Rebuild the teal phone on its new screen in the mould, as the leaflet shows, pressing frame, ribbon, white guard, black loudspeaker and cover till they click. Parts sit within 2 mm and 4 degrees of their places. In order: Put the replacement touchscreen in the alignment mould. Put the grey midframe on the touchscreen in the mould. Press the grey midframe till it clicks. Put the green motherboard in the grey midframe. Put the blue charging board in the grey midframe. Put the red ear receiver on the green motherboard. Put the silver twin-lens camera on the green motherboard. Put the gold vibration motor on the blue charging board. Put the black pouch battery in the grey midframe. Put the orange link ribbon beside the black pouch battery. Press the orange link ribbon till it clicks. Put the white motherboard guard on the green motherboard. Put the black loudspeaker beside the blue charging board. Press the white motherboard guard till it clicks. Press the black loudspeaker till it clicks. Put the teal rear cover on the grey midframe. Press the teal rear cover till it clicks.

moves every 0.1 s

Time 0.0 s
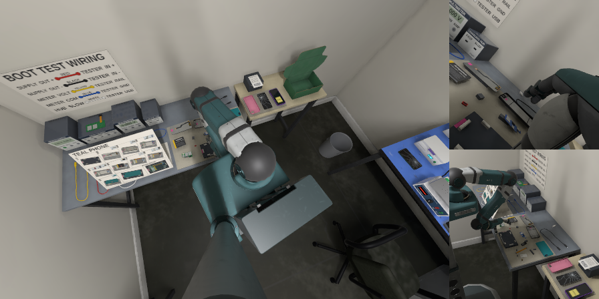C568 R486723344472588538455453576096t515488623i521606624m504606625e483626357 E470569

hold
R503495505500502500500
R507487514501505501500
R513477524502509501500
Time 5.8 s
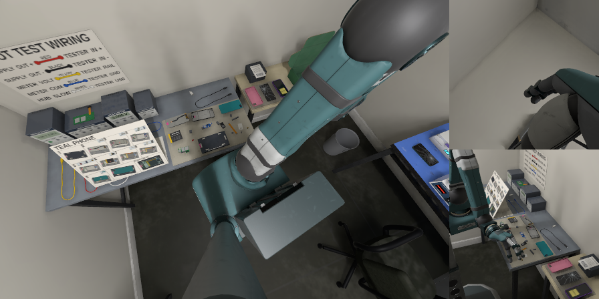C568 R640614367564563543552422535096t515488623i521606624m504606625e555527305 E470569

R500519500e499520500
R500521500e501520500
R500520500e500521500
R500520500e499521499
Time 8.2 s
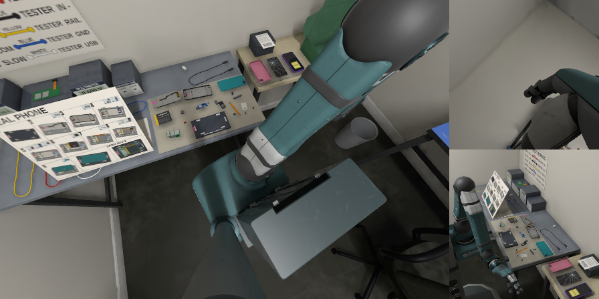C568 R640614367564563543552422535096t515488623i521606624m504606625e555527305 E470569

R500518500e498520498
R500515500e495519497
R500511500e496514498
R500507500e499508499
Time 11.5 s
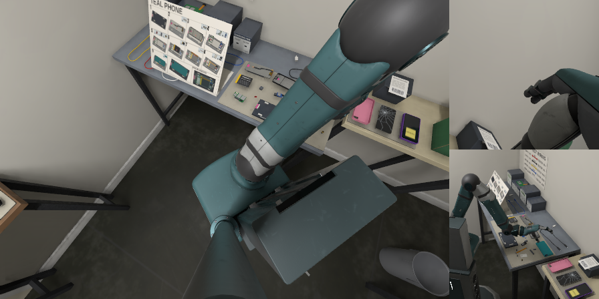C568 R640613366564563543552422535096t515488623i521606624m504606625e554528304 E470569

R500500499 B466499539
B455498552
R500500500 B446497561
B440496568
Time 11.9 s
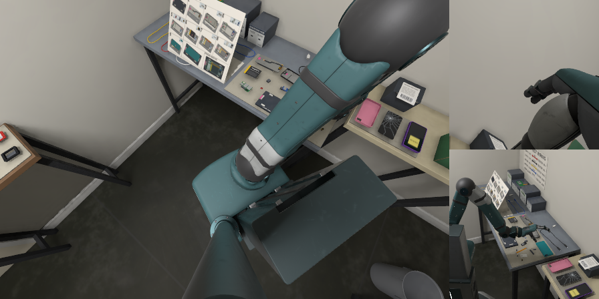C568 R640613367564563543552422535096t515488623i521606624m504606625e553528306 E470569

B436496572
B434496574
R500500501 B435496574
B438496571
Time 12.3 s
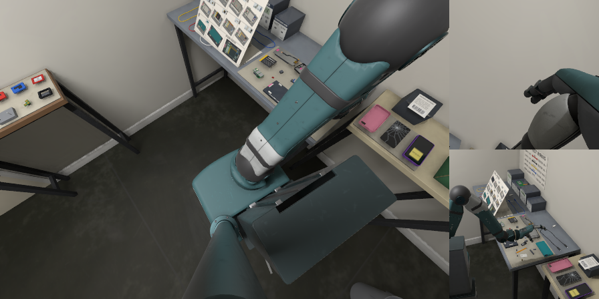C568 R640613367564563544552422535096t515488623i521606624m504606625e553528307 E470569

B443496565
B451497556
B460498544
R500501501 B470499532
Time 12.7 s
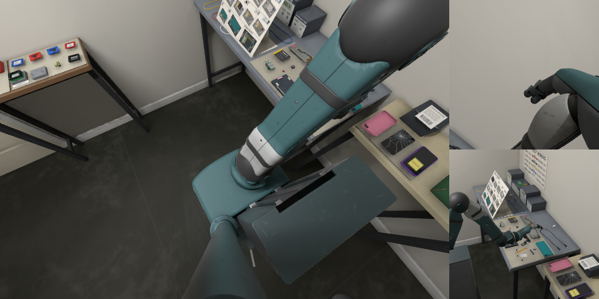C568 R640613367564563544552422535096t515488623i521606624m504606625e553528305 E470569

B482499520
R500500500
hold
hold
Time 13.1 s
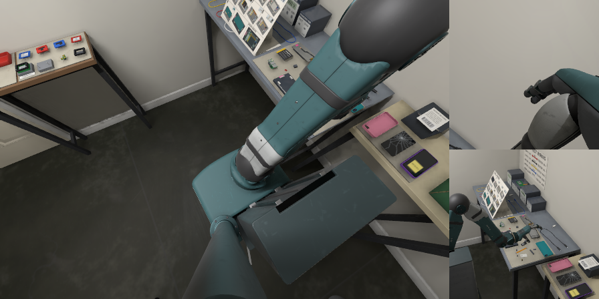C568 R640613367564563543552422535096t515488623i521606624m504606625e554528303 E470569

R501500499
hold
hold
hold
hold
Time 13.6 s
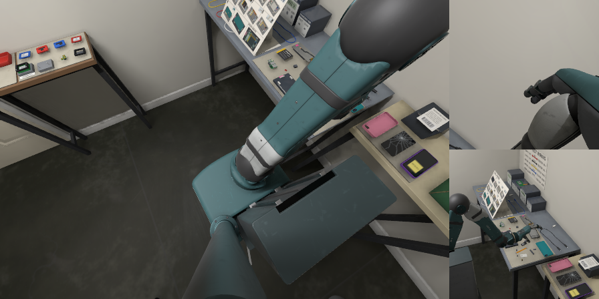C568 R640613367564563543552422535096t515488623i521606624m504606625e554528304 E470569

hold
Ri499500500m500490500
Ri497500500m500466493
Ri495500500m501445471
Ri495500500m502451457
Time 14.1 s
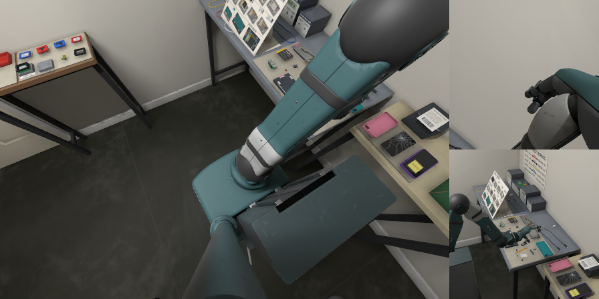C568 R640613367564563543552422535085t515488623i518605624m504570617e554528304 E470569

Rm502473461
Rm501492479
Rm500498493
Rm500500495
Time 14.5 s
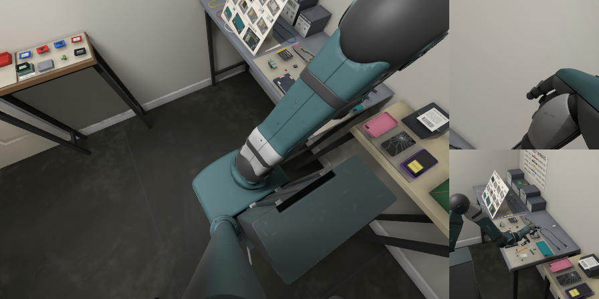C568 R640613367564563543552422535072t515488623i515605624m506544578e554528304 E470569

Rm500500496
E497498
E479486
E449467
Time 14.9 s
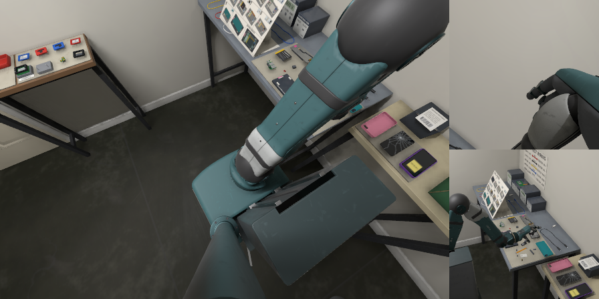C568 R637613369563563545552422536072t515488623i515605624m506544574e552528304 E469568

E418448
E402438
E407441
E434458
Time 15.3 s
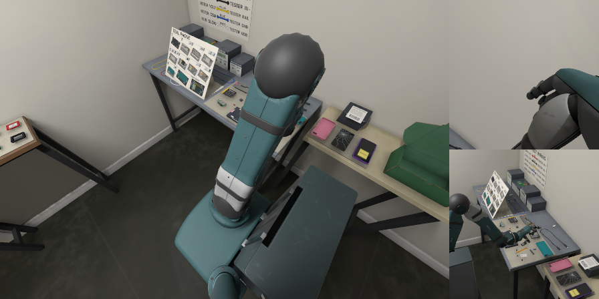C554 R582616403543563564535422552072t515488623i515605624m506544574e526531312 E448555

hold
hold
hold
hold
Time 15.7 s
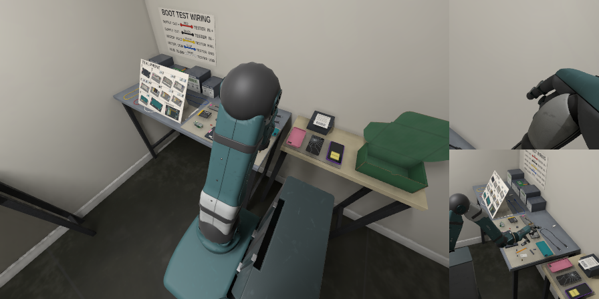C550 R560618409535563569528422556072t515488623i515605624m506544574e516532312 E441550

hold
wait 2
R498500501t500501501i500498501
R491502507500498500500t500505502i500492502
R481505515500495500500
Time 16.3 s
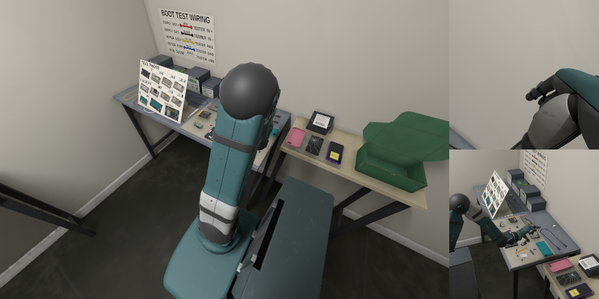C550 R558618411533563570527422557066t515491624i515600625m506544574e516533313 E441550

R468508523499492500500t500504501
R458510528499490501500t500503501i500498501
R452511529499489501500t500513502i500489502m500500498
R449511529499488500500t500505501i500496501m500500499
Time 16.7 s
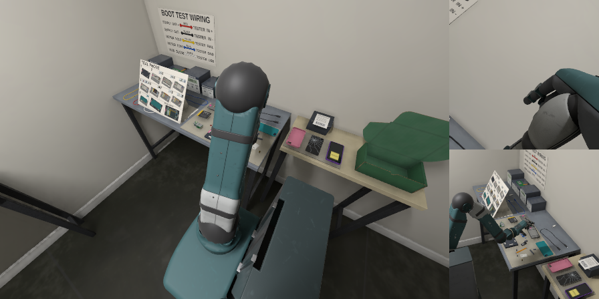C550 R540622422522564573519424562054t515499626i515592627m506544573e514535320 E441550

R447511527500488500500t500515502i500486501m500500498
R446510525500488501500t500524500i501476499m500500497
R444511522499488501500t501527500i502473498
R444511519499488500500t500486498i500517498m500500502
